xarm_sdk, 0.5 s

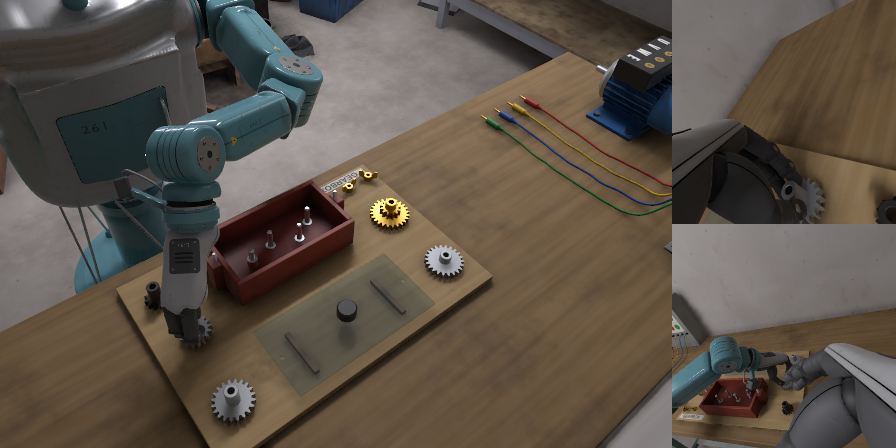R 436 -205 294, -12 82 -56, 98 0 -21, 96, tips 15 -12 123, 21 106 124, 4 106 125. L 669 -64 47, 0 0 -100, -87 49 0, 10, tips 15 -32 124, 25 -58 126, 7 -56 124. Camera 1074 -132 655, -55 39 -74, 56 83 3
right.set_servo_cartesian([436.4, -204.7, 293.7, -159.6, -53.4, 73.3])
right.set_gripper_position(850)
right.move_thumb(15.0, -12.0, 123.1)
right.move_index(21.2, 105.6, 124.3)
right.move_middle(4.0, 106.3, 125.3)
left.set_servo_cartesian([669.4, -63.7, 47.1, -179.9, -0.1, -119.3])
left.set_gripper_position(87)
left.move_thumb(14.9, -32.4, 123.9)
left.move_index(24.6, -58.1, 125.8)
left.move_middle(6.6, -56.4, 124.4)

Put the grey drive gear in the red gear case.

right.set_servo_cartesian([436.1, -204.7, 293.9, -159.6, -53.4, 73.3])
left.set_servo_cartesian([654.0, -22.6, 113.7, -179.6, 0.0, -113.7])
left.set_gripper_position(0)
left.move_thumb(17.0, -46.8, 119.1)
left.move_index(21.7, -48.2, 121.9)
left.move_middle(5.8, -51.4, 122.0)
